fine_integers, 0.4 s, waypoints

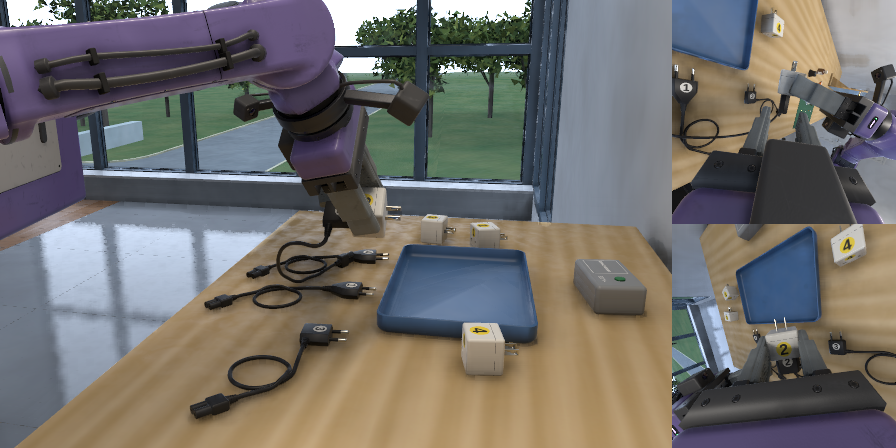R 571 -108 143, 30 53 -79, -7 -81 -58, 39. L 527 -56 158, 19 -81 -55, -4 -57 82, 38. Camera 603 -741 302, -10 96 -27, 100 10 -2
57117,-10832,14329,-25105,2077,-3601,3902,52691,-5648,15764,21672,661,2369,3809

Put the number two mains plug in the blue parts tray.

57057,-10795,14371,-25117,2089,-3593,2902,53622,-9171,13291,21616,559,2440,3809
